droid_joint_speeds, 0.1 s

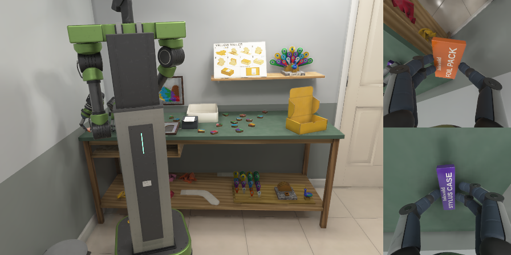R joints -43 31 60 -30 -61 -115, 574 188 19, 3 17 -98, -98 19 1, 30, tips 0 -21 146, 12 31 146, -12 22 146. L joints 6 -18 137 -43 -113 -86, 342 325 121, 23 6 -97, -41 91 -5, 44, tips 0 31 145, 12 -33 147, -12 -29 146. Torso joints 636. Base. Camera -1498 26 703, 92 -20 -33, -23 -97 -4

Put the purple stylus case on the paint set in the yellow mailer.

[0.00, 0.00, 0.00, 0.00, 0.00, 0.00, 0.79, 0.000, -0.028, -0.009, 0.000, -0.020, -0.003, 0.000, 0.024, 0.001, 0.00, 0.00, 0.00, 0.00, 0.00, 0.00, 0.76, 0.000, 0.000, 0.000, 0.000, 0.000, 0.000, 0.000, 0.000, 0.000, 0.000, 0.000, 0.000, 0.00]
